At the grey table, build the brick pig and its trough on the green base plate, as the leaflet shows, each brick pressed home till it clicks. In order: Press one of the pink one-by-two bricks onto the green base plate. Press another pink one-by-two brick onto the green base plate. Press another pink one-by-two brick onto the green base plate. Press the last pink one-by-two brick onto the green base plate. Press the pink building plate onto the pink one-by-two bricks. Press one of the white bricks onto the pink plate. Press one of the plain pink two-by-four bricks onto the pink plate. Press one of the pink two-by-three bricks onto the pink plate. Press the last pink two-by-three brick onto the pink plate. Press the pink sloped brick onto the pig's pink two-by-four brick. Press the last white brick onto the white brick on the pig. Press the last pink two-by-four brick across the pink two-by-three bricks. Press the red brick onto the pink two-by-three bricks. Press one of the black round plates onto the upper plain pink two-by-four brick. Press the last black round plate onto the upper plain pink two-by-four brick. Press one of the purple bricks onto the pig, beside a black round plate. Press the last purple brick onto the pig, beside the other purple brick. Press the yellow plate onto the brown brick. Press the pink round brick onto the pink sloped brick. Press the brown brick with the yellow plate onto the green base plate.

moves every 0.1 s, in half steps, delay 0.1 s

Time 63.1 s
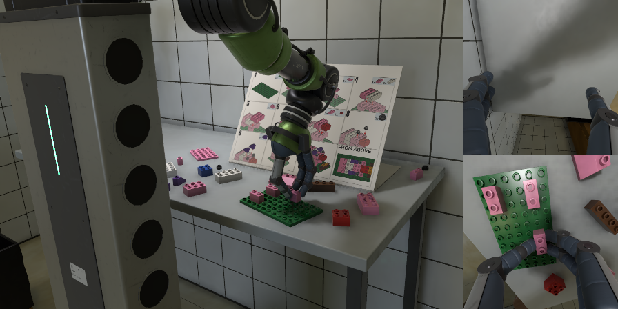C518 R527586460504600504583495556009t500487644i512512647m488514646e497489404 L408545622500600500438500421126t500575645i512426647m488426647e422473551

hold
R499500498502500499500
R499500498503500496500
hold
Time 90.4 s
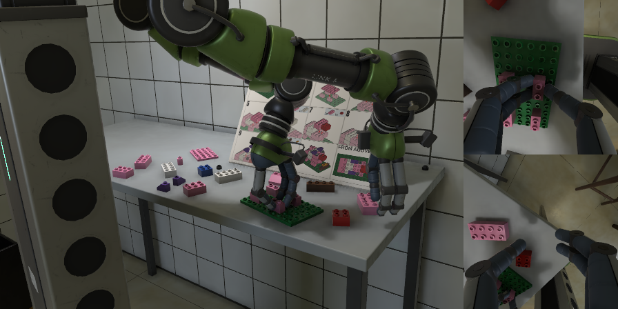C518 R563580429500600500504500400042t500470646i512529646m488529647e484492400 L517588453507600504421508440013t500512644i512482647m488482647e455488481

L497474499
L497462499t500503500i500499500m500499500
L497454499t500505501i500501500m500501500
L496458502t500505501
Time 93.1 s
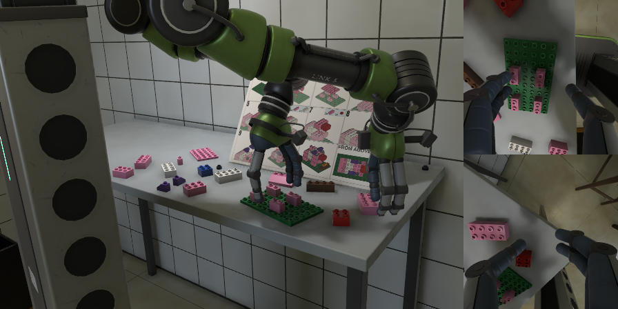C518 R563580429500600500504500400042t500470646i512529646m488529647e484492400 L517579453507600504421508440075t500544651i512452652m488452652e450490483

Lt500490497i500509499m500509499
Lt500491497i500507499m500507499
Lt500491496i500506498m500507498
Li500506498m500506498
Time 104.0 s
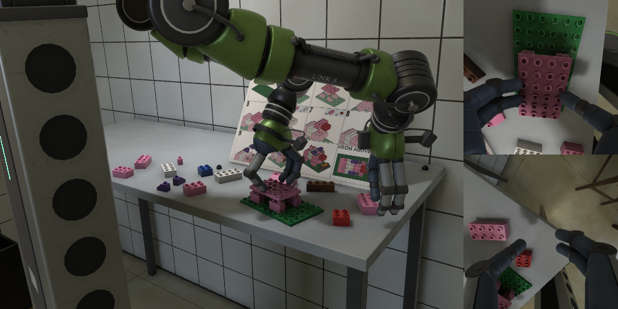C518 R563580429500600500504500400042t500470646i512529646m488529647e484492400 L518585464503600502421503439047t500533629i512469631m488469631e455488485

L497506499
L499506498
L500508500
L498516501
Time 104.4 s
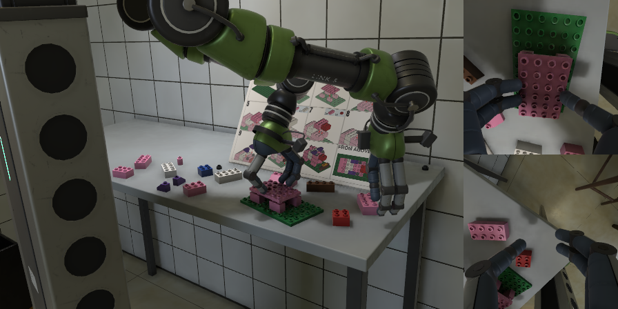C518 R563580429500600500504500400042t500470646i512529646m488529647e484492400 L518586464503600502421503439047t500533629i512469631m488469631e455488485

L498524501
L498530501
L498534501
L496530500
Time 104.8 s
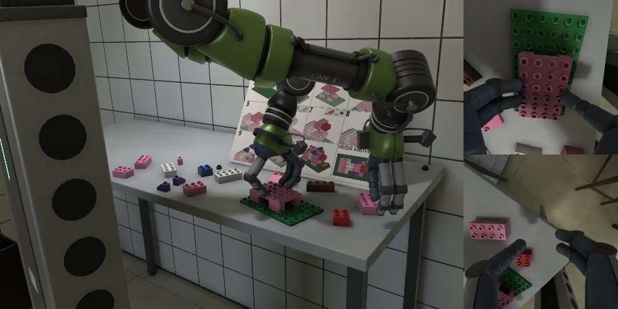C518 R563580429500600500504500400042t500470646i512529646m488529647e484492400 L518588464502600501421503439047t500533629i512469630m488469630e457488485

hold
L496528500
L496526502
L496512502
L496500500
L496498500
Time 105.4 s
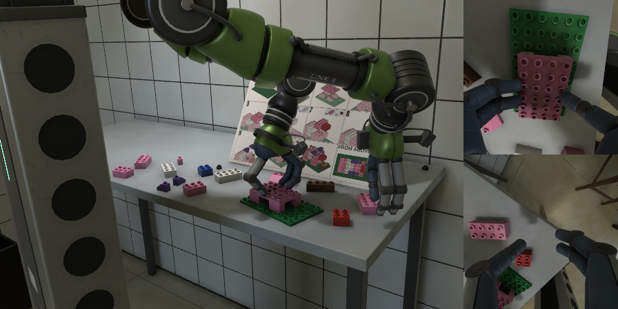C518 R563580429500600500504500400042t500470646i512529646m488529647e484492400 L518588464502600501420502439047t500533628i512469629m488469629e458487485

hold
hold
hold
hold
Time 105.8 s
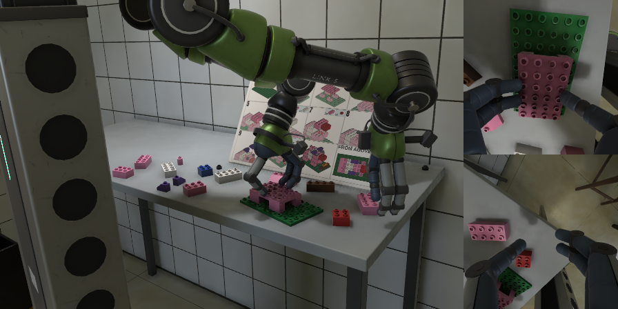C518 R563580429500600500504500400042t500470646i512529646m488529647e484492400 L518588464502600501421503439047t500533629i512469630m488469630e456488485

Rt500492500i500508500m500507500 L498498501t500493498i500506499m500505499
Rt500486500i500514500m500513500 L498496501t500501500i500501500m500501500
L498492501t500502502i500499501m500499502
R496498502 L497488499t500503504i500497503m500497504
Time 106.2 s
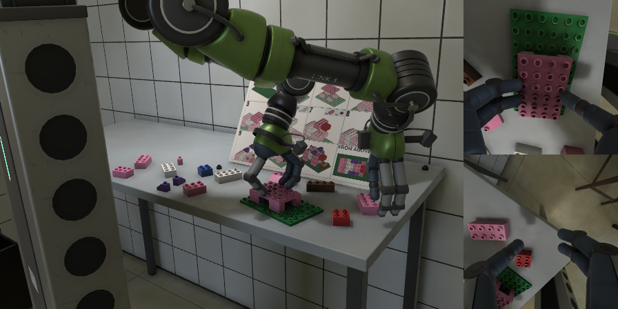C518 R563580429500600500504500400053t500464646i512535647m488535647e484492400 L518588464503600502421503439047t500533629i512469631m488469630e456488485

R489496510 L497480499m500497503
R479492521500498500500 L496472502
R460488541500496500500 L489462510502496499500i500499501
R439486562500492500500 L478458524500492500500
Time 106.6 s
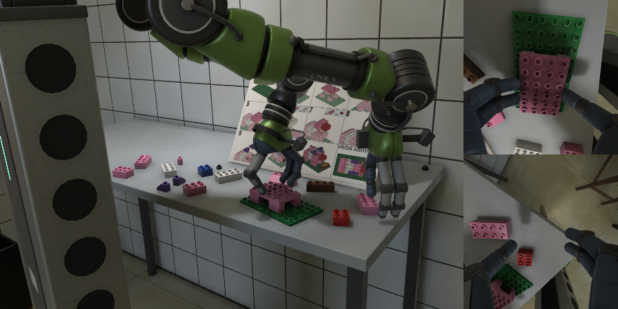C518 R562579430500600500504500400068t500457646i512542646m488542647e483492399 L518585464503600502421503439053t500536633i512466634m488466634e454489485

R416486586500488500500 L456460552500480500500
R401486604500486500500 L433468578500468500500
R391490615500484500500 L411480602500454500500
R386492620500482500500 L401490613500444500500
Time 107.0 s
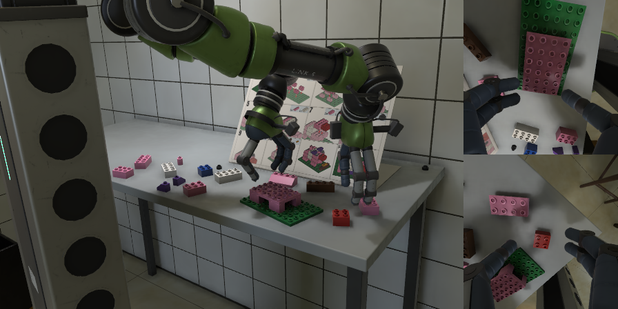C518 R551577442500600499510499400068t500456646i512542646m488542647e478491394 L512579470503600502426503433053t500536633i512465634m488466634e444491488

R384496621502480499500 L395498620498436501500
R384498621503480501500 L395502620499432503500
R384500621503480501500 L395504620499428503500
R384500621503480501500 L393504621501426502500
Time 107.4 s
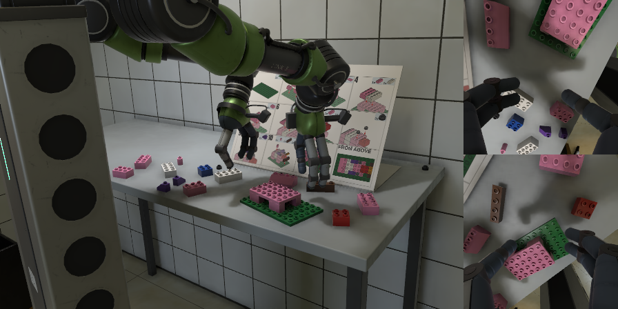C518 R533576461501600498520498402068t500456646i512542646m488542647e480490386 L496578489502600501452502412053t500536633i512465634m488466634e424492489

R384500621501478502500 L394504623501426502500
R385500622501480502500 L394506623500426500500
R385502622501480502500 L394506623500426500500
R386504620501482502500 L394506623501428502500
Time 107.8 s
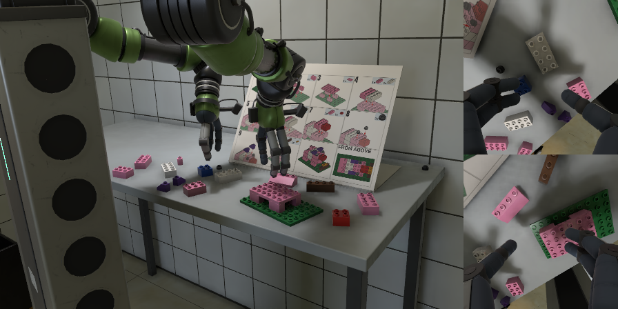C518 R515576480501600499531498405068t500456646i512542646m488542647e489492389 L479578508500600500491500400053t500536633i512465634m488466634e414491480

R395506611501484502500 L393506621501432502500
R408510596501488502500 L395506620501438502500
R430512573503492501500 L404506611501446502500
R452512549503494501500 L413504598501456502500
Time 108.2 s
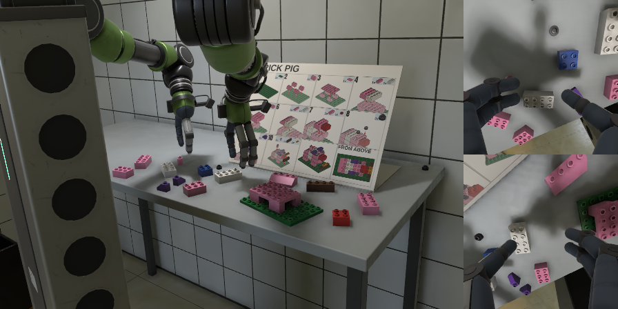C518 R498578498501600498539498408068t500456646i512542646m488542647e494493402 L463579527501600499529499404053t500536633i512465634m488466634e420491474

R473508526 L436502574501468502500
R488504512 L453500551503480501500
L473500528
hold
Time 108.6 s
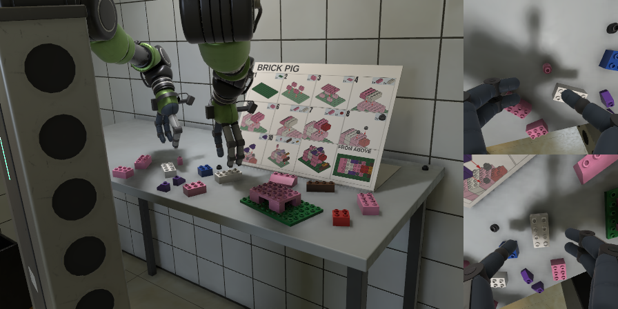C518 R491579504501600499542499409068t500456646i512542646m488542647e495492408 L451580541501600499548499412053t500536633i512465634m488466634e425492478

L497500504501498502500
hold
hold
L499498498
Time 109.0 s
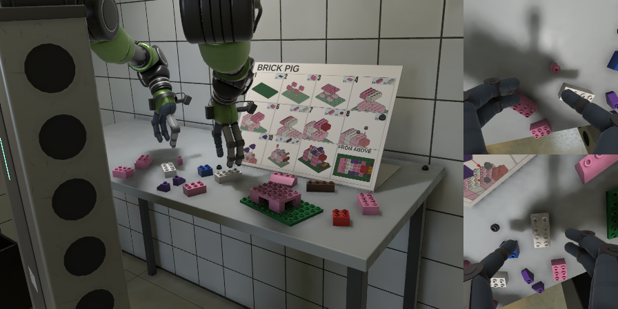C518 R491579504500600499542499409068t500456646i512542646m488542647e495492408 L449580542500600500550500413053t500536633i512465634m488466634e426492479

hold
hold
R500498496
hold
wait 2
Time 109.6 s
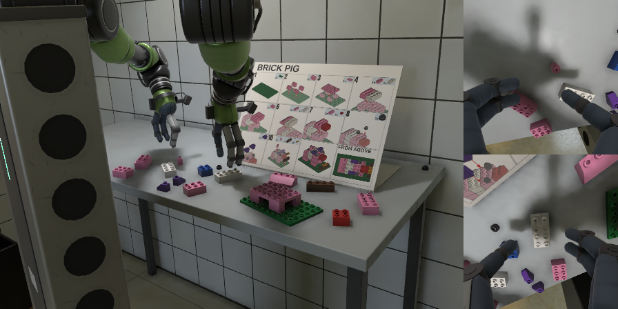C518 R492579504500600499542499409068t500456646i512542646m488542647e495492408 L449580542500600500550500413053t500536633i512465634m488466634e426492479

R498506496t500504500i500496500m500496500
R499514498i500495500m500495500
R499528498t500504500i500495500m500495500
R501538497500498500500t500505500i500495500m500495500
R501542497t500505500i500495500m500495500
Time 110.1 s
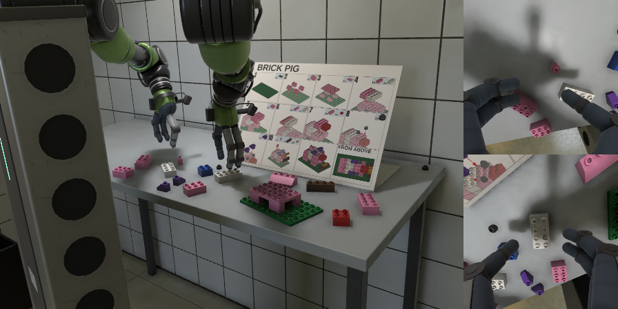C518 R492581504500600499542499409061t500460646i512538646m488538647e495492409 L449580542500600500550500413053t500536633i512465634m488466634e426492479

R501538497t500505500i500495500m500495500
R499532498t500505500i500495500m500495500
R499524498t500505500i500495500m500495500
R499514498t500506500i500495500m500495500
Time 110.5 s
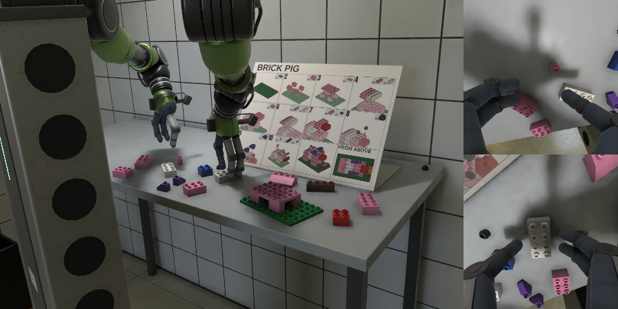C518 R492588504500600499542499409050t500465646i512533647m488533647e495492412 L449580542500600500550500413053t500536633i512465634m488466634e426492479

Rt500506500i500495500m500494500
Rt500506500i500495500m500494500
Rt500506500i500495500m500494500
R499500498t500506500i500495500m500494500
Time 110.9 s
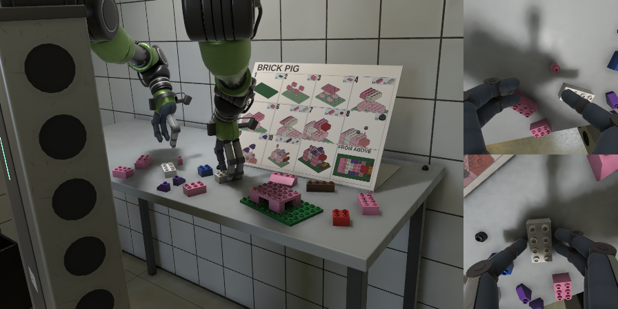C518 R492590504500600499542499409037t500472646i512527647m488526647e495492413 L449580542500600500550500413053t500536633i512465634m488466634e426492479

Rt500506500i500495500m500494500
Rt500503500i500495500m500494500
Rt500503499i500499500m500498499
Rt500511496i500493498m500492497
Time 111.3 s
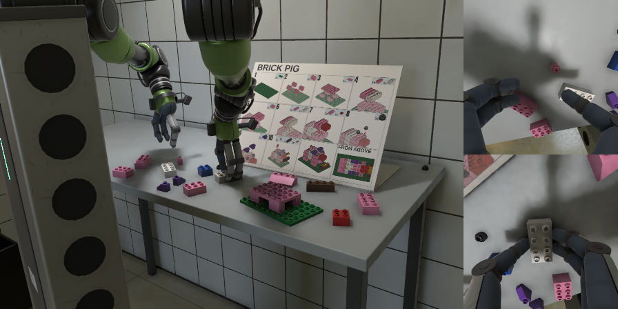C518 R492590504500600499542499409028t500477646i512523647m488522648e495492413 L449580542500600500550500413053t500536633i512465634m488466634e426492479

Rt500521491i500486495m500485494
Rt500526488i500481493m500480492
Rt500524489
Rt500523490i500481493m500479492
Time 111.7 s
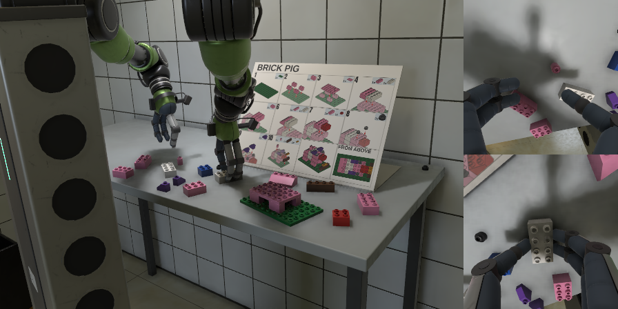C518 R492590504500600499542499409025t500480645i512522647m488522647e495492413 L449580542500600500550500413053t500536633i512465634m488466634e426492479

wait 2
R499488498
R501478497
R503462492
R509452482500498500500
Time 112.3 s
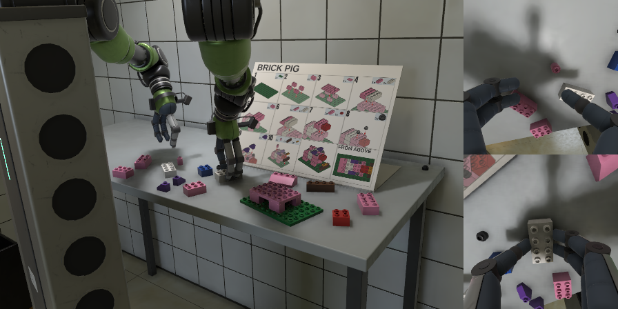C518 R492589504500600499542499409025t500480645i512522647m488522647e495492413 L449580542500600500550500413053t500536633i512465634m488466634e426492479

R524448458499494498500
R541450428499490498500
R559456399497484499500
R569464379497480499500
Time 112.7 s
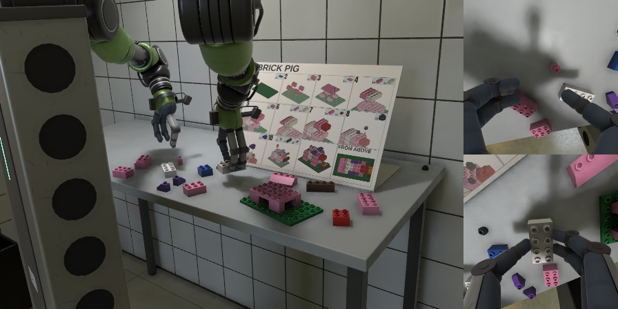C518 R495581499501600499545499411025t500480645i512522647m488522647e494492404 L449580542500600500550500413053t500536633i512465634m488466634e426492479

R576472369496476497500
R576480369496476497500
R567484384496480497500
R557488400496484497500
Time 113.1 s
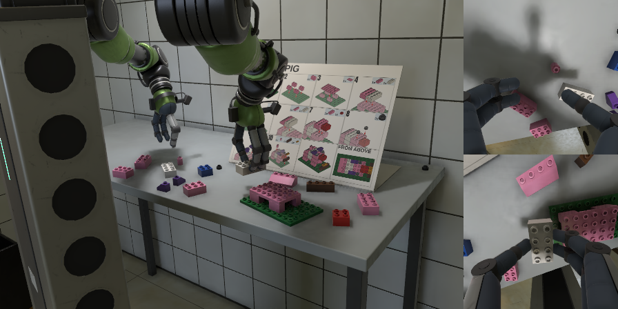C518 R507576480502600498555497416025t500480645i512522647m488522647e490492389 L449580542500600500550500413053t500536633i512465634m488466634e426492479

R544492424499488498500
R531500443499492498500
R521510464
R513522476497498499500
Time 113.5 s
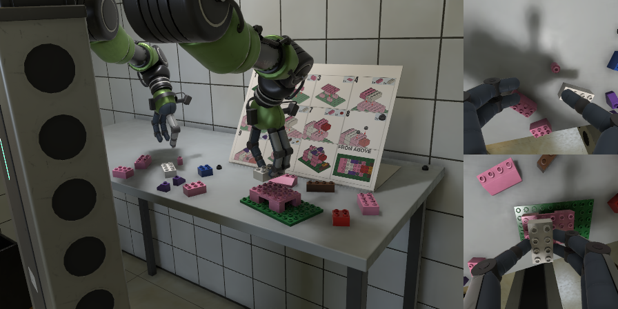C518 R515575466503600498561497421025t500480645i512522647m488522647e484490383 L449580542500600500550500413053t500536633i512465634m488466634e426492479

R509528487
R504528494
R501520497
hold
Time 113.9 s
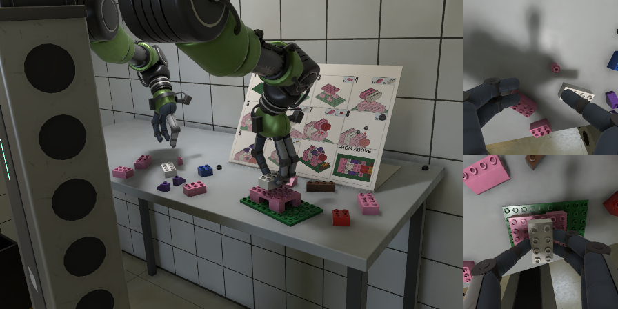C518 R517578463503600497562496422025t500480645i512522647m488522647e483490384 L449580542500600500550500413053t500536633i512465634m488466634e426492479

hold
Rt500522491i500480492
hold
hold
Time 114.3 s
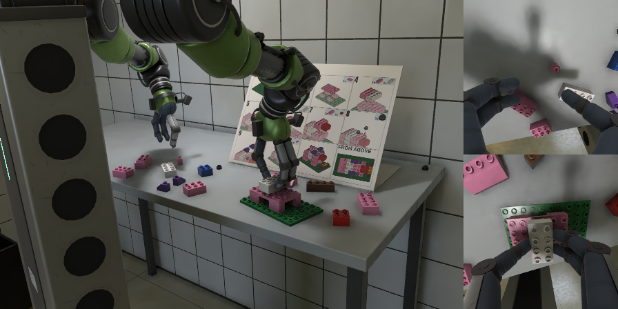C518 R517580463503600496562495422025t500480645i512522646m488522647e483490384 L449580542500600500550500413053t500536633i512465634m488466634e426492479

R498502501
R499502503500498500500
R500504504
R499504503
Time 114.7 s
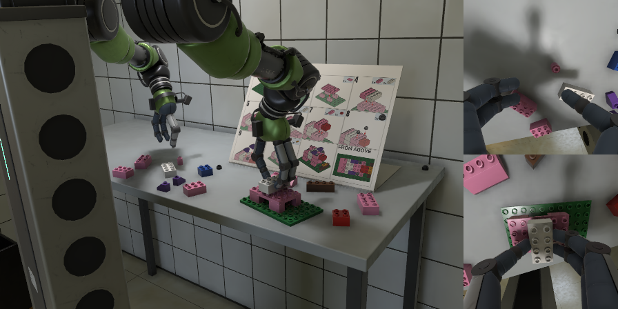C518 R517580464503600496562495422025t500480645i512522646m488522647e484490384 L449580542500600500550500413053t500536633i512465634m488466634e426492479

R498504501
R499506498
R499506498
R500508500
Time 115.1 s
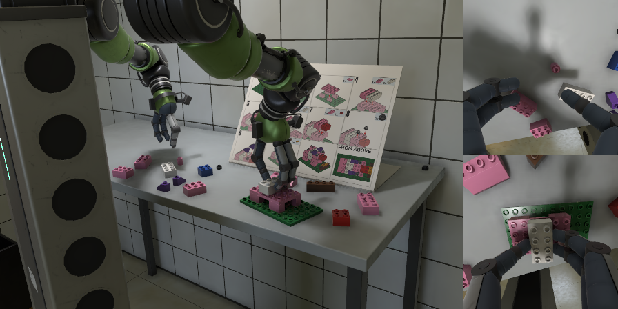C518 R517581464503600496563495422025t500480645i512522646m488522647e484491385 L449580542500600500550500413053t500536633i512465634m488466634e426492479

R500512500
R500518500
R499522498
R499524498 L500500500
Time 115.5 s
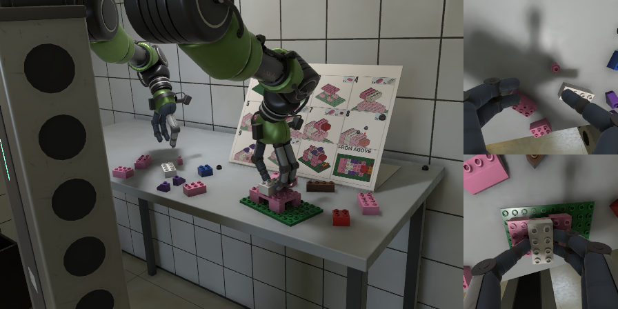C518 R517582464503600497562495422025t500480644i512522646m488522646e484491385 L449580542500600500550500413053t500536633i512465634m488466634e426492479

R499524498t500523490i500481494m500480493
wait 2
R501516497
R501510497
R501502497
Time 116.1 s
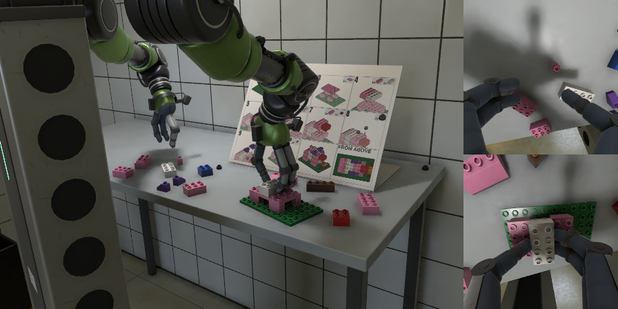C518 R517583464503600497562496422025t500481644i512524646m488523646e485491386 L449580542500600500550500413053t500536633i512465634m488466634e426492479

R501500497
hold
hold
hold
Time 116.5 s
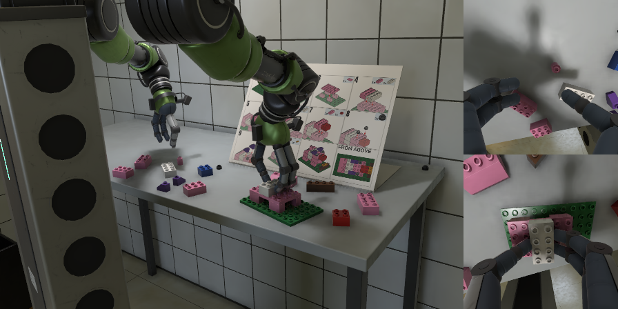C518 R517582464503600496562495422025t500481644i512523646m488523646e484491385 L449580542500600500550500413053t500536633i512465634m488466634e426492479

R499500498t500517494i500485496m500484496
R499498498t500506498i500495499m500494499
R499492498t500499500i500501500m500501500
R499484498t500498500i500502500m500502500
R499472498t500498500i500503500m500503500
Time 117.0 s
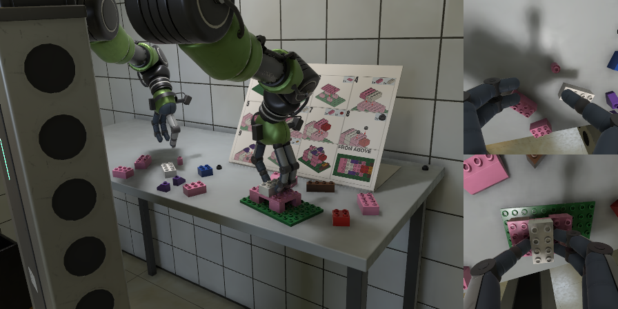C518 R517582464503600496563495422029t500479644i512525646m488524647e484491385 L449580542500600500550500413053t500536633i512465634m488466634e426492479

R500464500
R499466498t500498500i500501500
R499472498t500496501
R499482498t500496501
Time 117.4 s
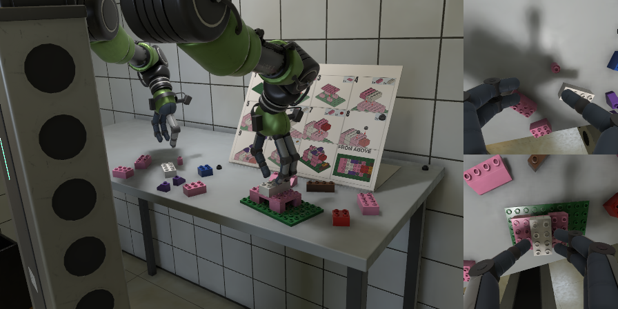C518 R517577464503600497563495422033t500477644i512527646m488526647e483490384 L449580542500600500550500413053t500536633i512465634m488466634e426492479

hold
Rt500498500
hold
Rt500499500
hold
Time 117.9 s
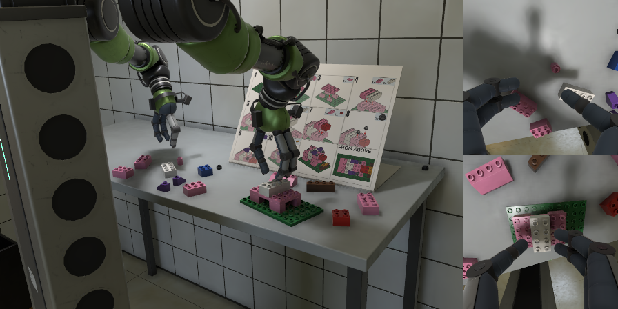C518 R517575464503600496562495422037t500473645i512527646m488527647e483490383 L449580542500600500550500413053t500536633i512465634m488466634e426492479

R499500498499500498500t500504500i500495500m500494499
Rm500494500
R499500498496500497500t500504500i500495500
Rt500504500i500495500m500495500
R500500500t500504500i500495500m500495500
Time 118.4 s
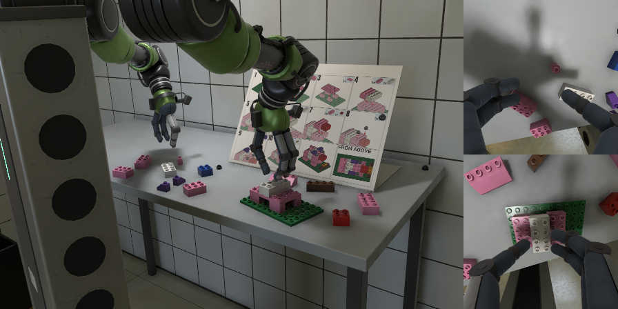C518 R517575464504600495562494422028t500477645i512522646m488521647e483490383 L449580542500600500550500413053t500536633i512465634m488466634e426492479

R499502498497500499500t500504500i500495500m500495500
R499502498496502497500t500504500i500495500m500495500
Rt500504500i500495500m500495500
R497500499496500497500t500504500i500495500m500495500
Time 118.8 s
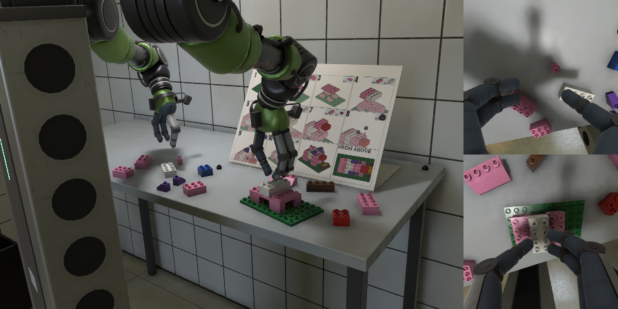C518 R517575464505600494562492422017t500481645i512516647m488515647e484490383 L449580542500600500550500413053t500536633i512465634m488466634e426492479

Rt500504500i500495500m500495500
R499504498497500499500t500504500i500495500m500495500
R499510498t500504500i500495500m500494500
R499518498t500504500i500495500m500494500
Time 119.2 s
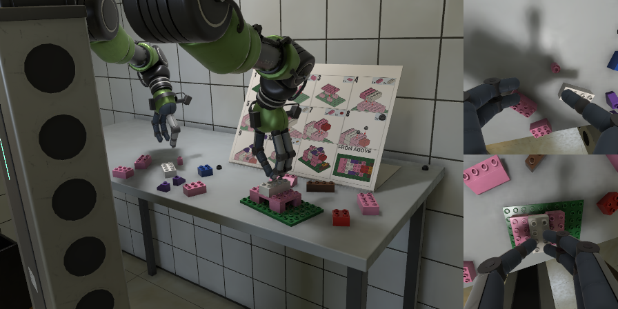C518 R517576464506600492562490422007t500486645i512511647m488510647e484490383 L449580542500600500550500413053t500536633i512465634m488466634e426492479

R499526498t500504501i500495500m500495500
R499530498t500504501i500495500
R499530498t500502499i500498499m500498499
R501532497t500506497i500496499m500496498
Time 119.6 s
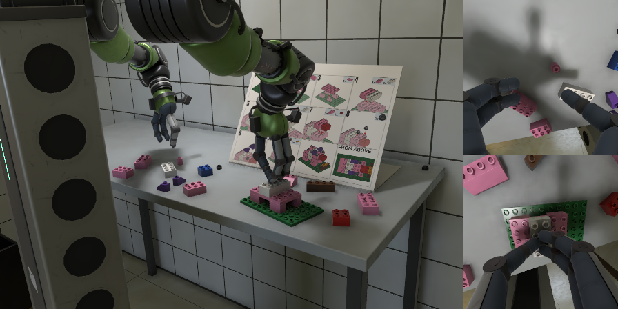C518 R517578464506600492562490422000t500492645i512505646m488504647e485490384 L449580542500600500550500413053t500536633i512465634m488466634e426492479

Rt500502498i500498498
Rt500501500i500498499m500496499
hold
R502518495
R502506495
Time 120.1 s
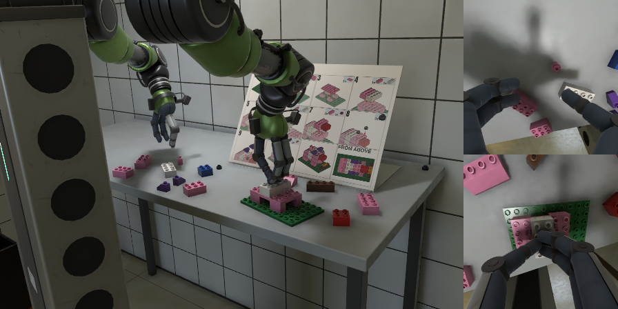C518 R517579464506600493562491422000t500492643i512504645m488504645e485491385 L449580542500600500550500413053t500536633i512465634m488466634e426492479

R502494495
R502484495
R500480496
R498482496t500503499
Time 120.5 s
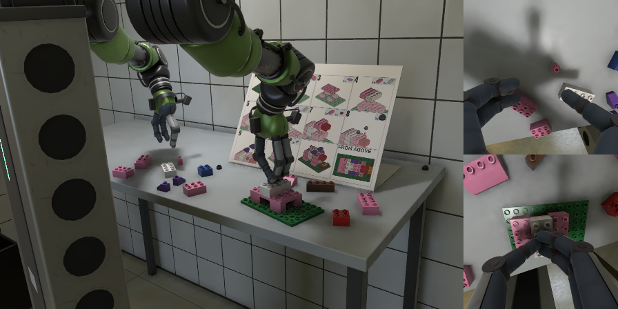C518 R517578464506600492562490422000t500492644i512503645m488502646e485491384 L449580542500600500550500413053t500536633i512465634m488466634e426492479

Rt500503499i500498500m500497499
Rt500504498i500497499
Rt500505498m500496498
Rt500506498i500496499m500495498
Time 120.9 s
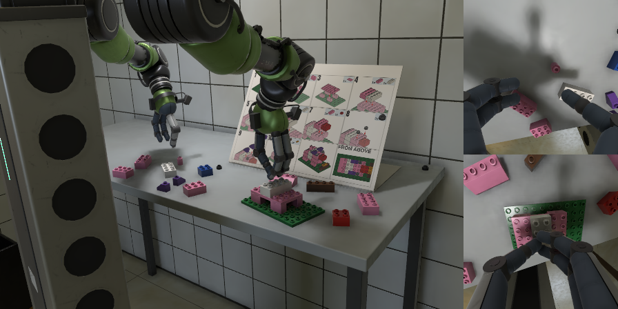C518 R517576464506600492562490422000t500493644i512503645m488502646e484490384 L449580542500600500550500413053t500536633i512465634m488466634e426492479

Rt500506497i500496498
R499502498t500507497i500495498m500494497
R499512498t500503499i500498499m500497499
R500516500t500499501i500501501m500500501
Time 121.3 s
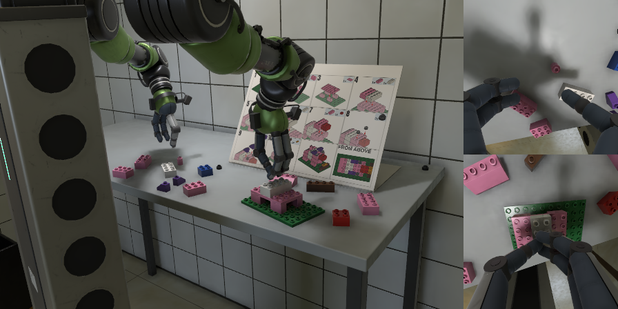C518 R517576464506599492562490422000t500494643i512502645m488501645e484490384 L449580542500600500550500413053t500536633i512465634m488466634e426492479

R500504500m500500501
R500490500m500499499
R500488500t500504498i500496498m500496497
Rt500501500i500499500m500499499
